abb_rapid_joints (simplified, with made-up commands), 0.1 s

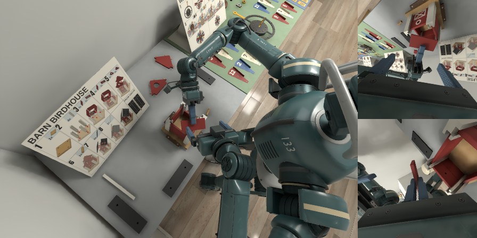R joints 83 43 -85 104 -46 62 29, 380 -18 194, -34 75 -57, 17 -55 -82, 7. L joints 105 52 -83 138 -88 54 -152, 342 32 278, 30 -64 -70, 91 42 0, 110. Torso joints 404. Base. Camera 443 250 819, -1 -38 -92, -97 -21 10
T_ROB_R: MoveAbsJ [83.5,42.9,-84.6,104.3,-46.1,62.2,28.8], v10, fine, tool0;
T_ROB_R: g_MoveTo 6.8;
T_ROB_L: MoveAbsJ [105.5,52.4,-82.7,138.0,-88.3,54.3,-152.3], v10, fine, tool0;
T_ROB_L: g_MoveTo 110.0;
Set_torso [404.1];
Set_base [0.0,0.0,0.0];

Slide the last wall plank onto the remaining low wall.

T_ROB_R: MoveAbsJ [90.6,42.8,-89.7,105.8,-48.0,62.8,37.9], v300, fine, tool0;
T_ROB_R: g_MoveTo 0.0;
T_ROB_L: MoveAbsJ [110.6,48.3,-80.0,134.0,-79.5,61.4,-152.7], v300, fine, tool0;
Set_torso [401.6];
